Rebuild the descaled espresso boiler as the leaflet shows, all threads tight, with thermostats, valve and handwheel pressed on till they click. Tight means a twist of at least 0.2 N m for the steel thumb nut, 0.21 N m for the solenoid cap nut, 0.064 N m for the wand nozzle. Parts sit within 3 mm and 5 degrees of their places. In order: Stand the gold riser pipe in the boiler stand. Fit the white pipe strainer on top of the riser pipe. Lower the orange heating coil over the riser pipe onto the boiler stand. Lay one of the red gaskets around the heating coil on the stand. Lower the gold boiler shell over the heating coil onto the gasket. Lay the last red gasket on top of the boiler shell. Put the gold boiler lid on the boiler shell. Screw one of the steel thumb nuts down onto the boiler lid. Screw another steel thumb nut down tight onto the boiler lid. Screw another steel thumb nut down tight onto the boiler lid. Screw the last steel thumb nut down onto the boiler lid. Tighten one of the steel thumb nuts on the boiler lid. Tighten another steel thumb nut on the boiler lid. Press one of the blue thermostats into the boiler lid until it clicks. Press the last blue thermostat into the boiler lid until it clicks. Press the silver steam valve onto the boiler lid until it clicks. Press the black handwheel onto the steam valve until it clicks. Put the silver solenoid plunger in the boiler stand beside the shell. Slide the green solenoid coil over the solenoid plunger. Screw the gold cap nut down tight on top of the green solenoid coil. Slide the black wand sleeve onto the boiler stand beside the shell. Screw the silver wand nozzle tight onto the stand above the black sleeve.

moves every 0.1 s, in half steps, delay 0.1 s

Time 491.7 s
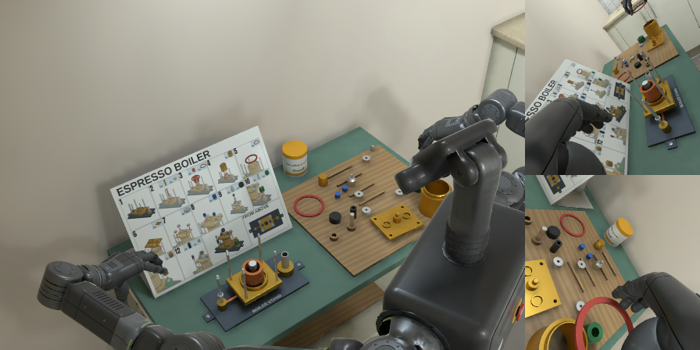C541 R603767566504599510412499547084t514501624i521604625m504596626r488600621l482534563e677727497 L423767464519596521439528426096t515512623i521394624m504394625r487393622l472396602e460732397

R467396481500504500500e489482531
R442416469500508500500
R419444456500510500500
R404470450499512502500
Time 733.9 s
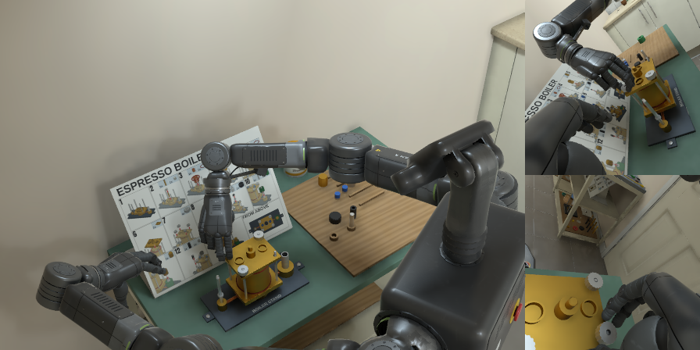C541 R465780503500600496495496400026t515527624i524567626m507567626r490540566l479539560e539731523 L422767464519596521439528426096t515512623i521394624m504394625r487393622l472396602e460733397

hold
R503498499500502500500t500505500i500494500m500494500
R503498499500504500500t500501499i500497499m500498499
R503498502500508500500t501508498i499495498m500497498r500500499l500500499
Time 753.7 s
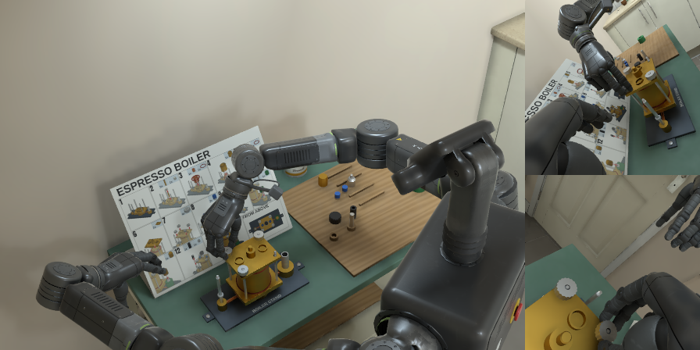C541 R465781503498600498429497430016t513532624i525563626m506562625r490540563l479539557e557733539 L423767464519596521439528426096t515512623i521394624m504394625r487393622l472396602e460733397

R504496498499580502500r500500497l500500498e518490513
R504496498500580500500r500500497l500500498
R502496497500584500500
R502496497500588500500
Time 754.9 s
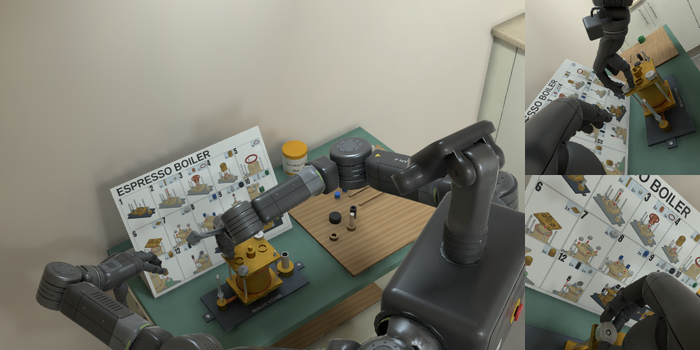C541 R465781502499600503476497597016t513531624i524562626m506561625r490541556l478542551e538734521 L423767464519596521439528426096t515512623i521394624m504394625r487393622l472396602e460733397

R498496499501604498500e441460409
R500496500500560500500
R500496500
hold
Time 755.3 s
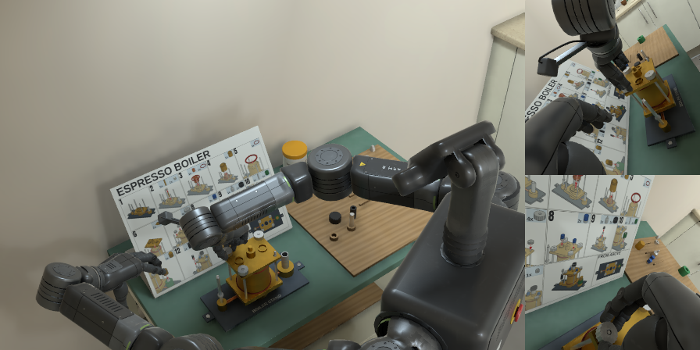C541 R465781502501600504542496590016t513531624i524562626m506562625r490543556l478542551e526726506 L422768463519596521439528426096t515512623i521394624m504394625r487393622l472396602e460733397

Rt508518495
Rt507515495i499491497m499494497
Rt503506499i499496499m500497499
R500496500498498499500t499500500i500501500m500501500
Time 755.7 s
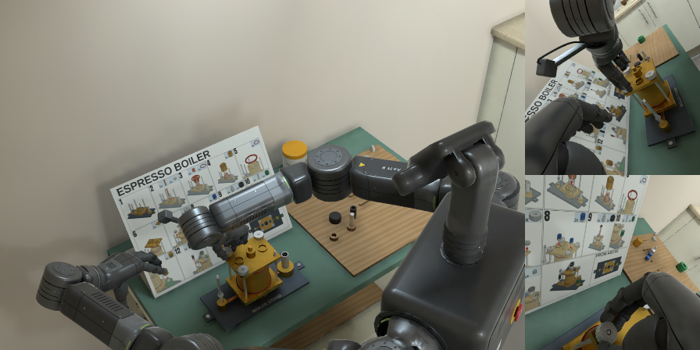C541 R465781502501600504543496590016t513531624i524562626m506561625r490543556l478542551e526726505 L423767464519596521439528426096t515512623i521394624m504394625r487393622l472396602e460733397

R500496500498486499500t500499500
R500496500498470499500t500498500i500502500m500502500
R502496501500440500500t501498500i500502500m500502500e523468548
R504498500500408500500t501496500i500504500m500504500
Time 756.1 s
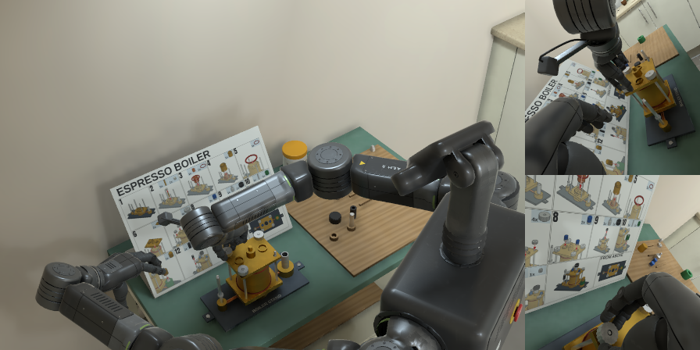C541 R464781502501600504534496594020t512529624i524564626m506564625r490543556l478542551e527725508 L422767464519596521439528426096t515512623i521394624m504394625r487393622l472396602e460733397

R507498499498388499500t500497500e556460587
R507500499498382499500t500498500i500503500r500499501l500499501
R507498499498380499500t501500500i500501500r500499502l501498503
R505498499500384500500t502500500i500500499r500498506l501498505
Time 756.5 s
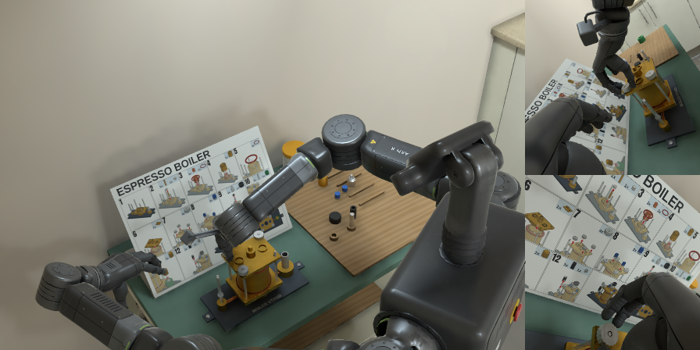C541 R465781502499600503463496593027t513526624i524568626m506568625r490543556l478541551e537718524 L422767464519596521439528426096t515512623i521394624m504394625r487393622l472396602e460733397

R504496500499384502500r500499504l500500504
R503498502497382501500l500500503e578492561
R505498503498396499500r500500502
R503498502499414502500l500500502
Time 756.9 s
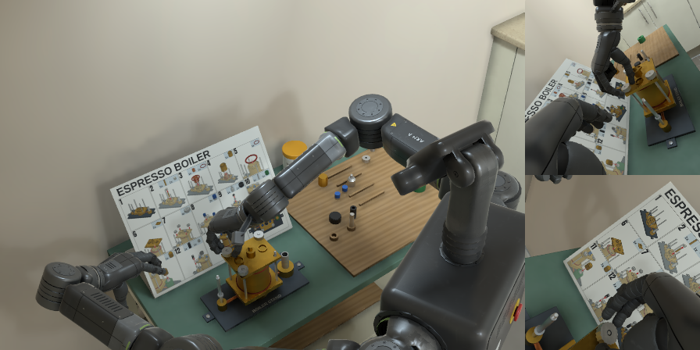C541 R465781502498600501406497535026t515527624i524568625m506568625r490541561l478540556e553716538 L422767464519596521439528426096t515512623i521394624m504394625r487393622l472396602e459733397

R500496500499424502500r500500502
R499498502499430502500r500500502l500500502
R498496503499434502500r500500502
R501496503500436500500r500500502
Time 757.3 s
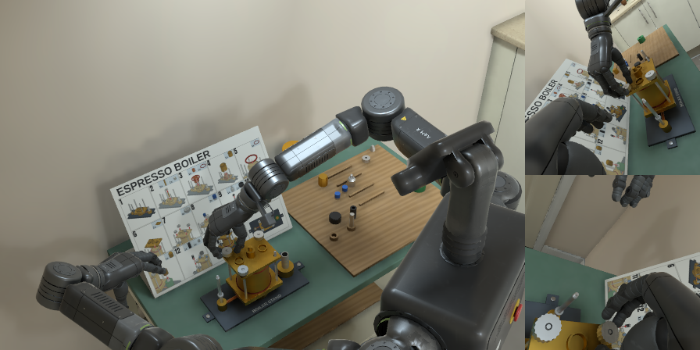C541 R465781502497600500402497478027t515526624i524568625m506568625r490541563l478540558e559716542 L423767464519596521439528426096t515512623i521394624m504394625r487393622l472396602e459733397

R502496501500432500500e487556490
R501498498500422500500i500499500r500499501l501499501e478582478
R502500501499414502500r500499501e460586461
R503500499499406502500
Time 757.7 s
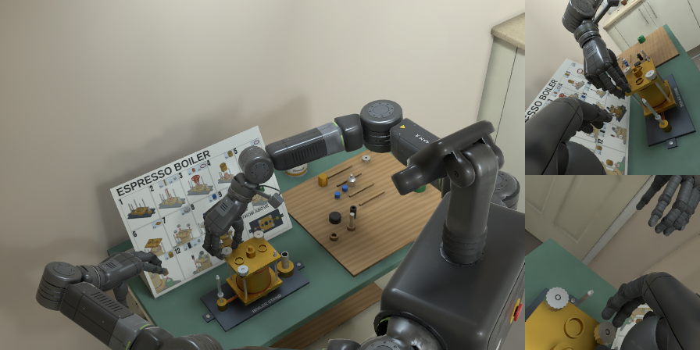C541 R465780503498600498424497436027t515526624i524568625m506568625r490541565l478539559e558726540 L423767464519596521439528426096t515512623i521394624m504394625r487393622l472396602e460733397

R500500500500402500500
R499498497502408501500
R502496497502442501500
hold
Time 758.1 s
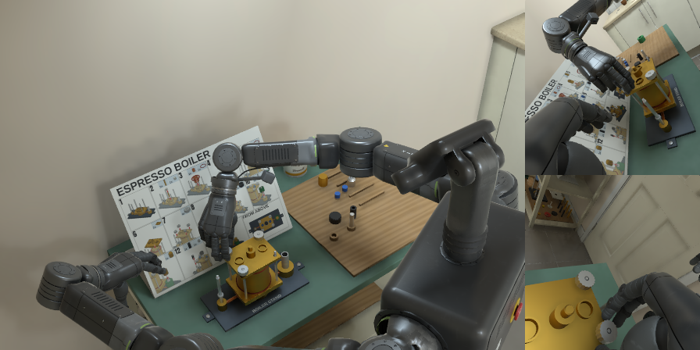C541 R465781503500600496479496402027t515526624i524567625m506568625r490540566l479539560e543732528 L422767464519596521439528426096t515512623i521394624m504394625r487393622l472396602e460733397

R505496503500496500500
R503498502500500500500
hold
Rm500499500
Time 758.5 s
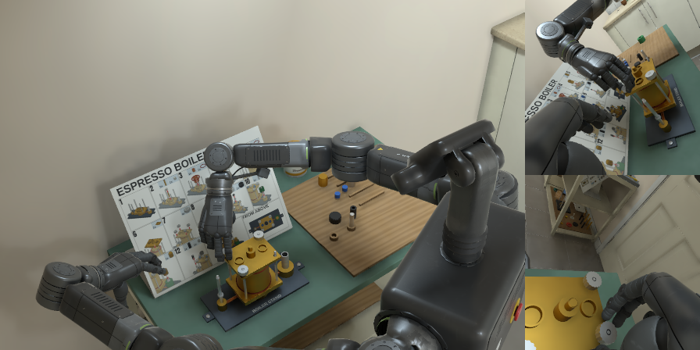C541 R465781503500600496489496401027t515526624i524567625m506568625r490540566l479539560e540731525 L423767464519596521439528426096t515512623i521394624m504394625r487393622l472396602e460733397

Rt500505500i500496500m500495500
hold
R504498500500502500500t500505500i500496500m500495500
R504498500500504500500t500499500i499500500m500495500
